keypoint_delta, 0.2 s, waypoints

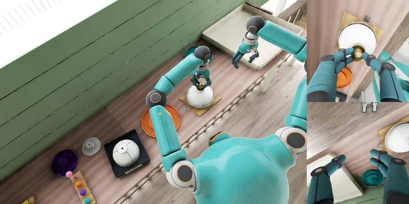R 340 847 750, -1 100 0, -97 0 -25, 59, tips 0 -39 146, 12 38 147, -12 37 147. L 116 922 688, 0 100 0, 85 -1 -53, 17, tips 0 18 146, 12 -17 146, -12 -16 146. Base. Camera 2051, -13 83 54, 99 16 0

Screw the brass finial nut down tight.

R500500500504500501495500499t500500500i500500500m500500500 L498499501480500500520500498t500483493i500512496m500511496 B500500500
